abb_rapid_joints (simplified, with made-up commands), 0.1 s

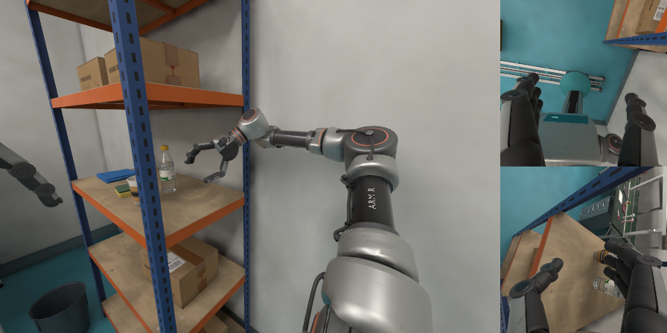R joints 3 119 -8 82 -15 63 131, 551 -510 1125, 57 54 -62, 63 20 75, 63, tips 0 -41 145, 23 39 146, 0 39 146, -23 39 146. L joints 144 -7 -124 50 -26 102 -43, 478 -76 1180, 0 0 -100, 0 -100 0, 126, tips 0 76 145, 23 -74 147, 0 -74 147, -23 -74 147. Torso joints 513. Base. Camera 99 -80 1292, 50 -83 -25, -85 -52 0
T_ROB_R: MoveAbsJ [3.0,119.0,-7.9,81.6,-15.2,63.3,130.7], v10, fine, tool0;
T_ROB_R: g_MoveTo 63.1;
T_ROB_R: Set_thumb [0.0,-41.4,144.8];
T_ROB_R: Set_index [23.0,39.4,146.3];
T_ROB_R: Set_middle [0.0,39.4,146.3];
T_ROB_R: Set_ring [-23.0,39.4,146.3];
T_ROB_L: MoveAbsJ [144.4,-6.8,-123.7,50.5,-26.0,101.7,-43.3], v10, fine, tool0;
T_ROB_L: g_MoveTo 126.1;
T_ROB_L: Set_thumb [0.0,75.7,144.9];
T_ROB_L: Set_index [23.0,-74.0,146.6];
T_ROB_L: Set_middle [0.0,-74.0,146.6];
T_ROB_L: Set_ring [-23.0,-74.0,146.6];
Set_torso [512.5];
Set_base [0.0,0.0,0.0];

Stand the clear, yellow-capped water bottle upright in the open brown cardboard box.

T_ROB_R: MoveAbsJ [3.9,115.5,-8.1,85.0,-13.5,54.0,134.7], v150, fine, tool0;
T_ROB_R: g_MoveTo 63.8;
T_ROB_R: Set_thumb [0.0,-42.0,144.6];
T_ROB_R: Set_index [23.0,39.7,146.1];
T_ROB_R: Set_middle [0.0,39.7,146.1];
T_ROB_R: Set_ring [-23.0,39.7,146.1];
